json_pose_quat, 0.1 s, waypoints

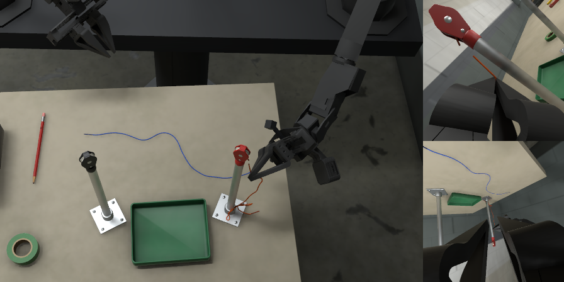R 327 -144 184, 56 68 -48, -79 61 -5, 14. L 618 147 208, 72 -70 1, -25 -27 -93, 0. Camera 1031 22 1178, -45 4 -89, 1 100 4
{"right": {"position": [0.327, -0.144, 0.184], "rotation": [0.469, -0.390, 0.765, 0.205], "gripper": 0.014}, "left": {"position": [0.618, 0.147, 0.208], "rotation": [0.149, -0.389, 0.585, -0.696], "gripper": 0.000}}

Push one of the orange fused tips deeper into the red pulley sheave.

{"right": {"position": [0.327, -0.144, 0.183], "rotation": [0.464, -0.396, 0.765, 0.204]}, "left": {"position": [0.618, 0.147, 0.207], "rotation": [0.148, -0.389, 0.583, -0.698]}}
